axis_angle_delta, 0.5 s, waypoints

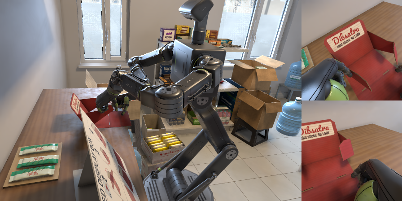R 417 -61 15, 42 50 -76, 77 -63 1, 39, tips 17 10 125, 15 84 126, 6 43 74, -10 40 66, -22 40 59. L 470 72 95, -24 -28 -93, -96 18 20, 39, tips 15 -10 125, 15 -85 125, 6 -44 74, -10 -40 64, -21 -39 58. Base. Camera 500 1037 597, -22 -88 -42, -97 21 7

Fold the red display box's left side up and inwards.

right position: 0.0 0.0 -0.6; rotation: 0.10 0.98 0.19 1.1; gripper: 2.8; thumb: -0.2 0.6 -0.1; index: 0.0 -0.7 -0.1; middle: 0.0 0.0 -0.5; ring: 0.0 0.0 -0.5; little: 0.1 0.0 -0.4
left position: 3.5 -5.4 -2.0; rotation: -0.03 -0.45 0.89 11.0; gripper: 2.9; thumb: 0.0 -0.9 -0.1; index: 0.0 1.0 -0.1; middle: 0.0 0.0 -0.1; ring: 0.0 0.0 0.0; little: 0.0 0.0 0.0
